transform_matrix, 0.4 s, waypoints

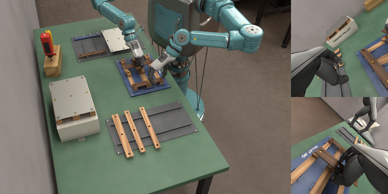R 423 62 52, -6 2 -100, 42 91 -1, 14, tips 17 26 107, 17 65 109, 6 45 63. L 492 259 123, 0 0 -100, -97 24 0, 39, tips 16 -20 124, 21 -73 125, 4 -74 125. Base. Camera 1260 934 1016, -51 -50 -70, -70 71 0
right matrix: -0.906 0.420 -0.058 0.423 0.419 0.908 0.019 0.062 0.061 -0.008 -0.998 0.052; gripper: 0.014; thumb: 0.017 0.026 0.107; index: 0.017 0.065 0.109; middle: 0.006 0.045 0.063
left matrix: -0.243 -0.970 0.002 0.492 -0.970 0.243 0.004 0.259 -0.005 -0.001 -1.000 0.123; gripper: 0.039; thumb: 0.016 -0.020 0.124; index: 0.021 -0.073 0.125; middle: 0.004 -0.074 0.125
base: 0.000 0.000 0.000

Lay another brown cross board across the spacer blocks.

right matrix: -0.906 0.420 -0.054 0.422 0.419 0.908 0.023 0.075 0.059 -0.002 -0.998 0.036; gripper: 0.000; thumb: 0.017 0.030 0.105; index: 0.019 0.059 0.105
left matrix: -0.243 -0.970 0.002 0.492 -0.970 0.243 0.004 0.258 -0.004 -0.001 -1.000 0.124
